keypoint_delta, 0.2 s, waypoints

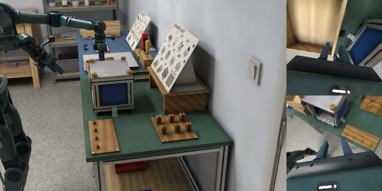R -395 518 1457, 41 77 49, 77 0 -64, 41. L -259 647 1967, 1 100 -1, 37 -1 -93, 30. Base. Camera 1641, -1 41 91, 100 2 0

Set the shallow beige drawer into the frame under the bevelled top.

R493475488498500500498500500 L507503497499500502497500501 B500500500
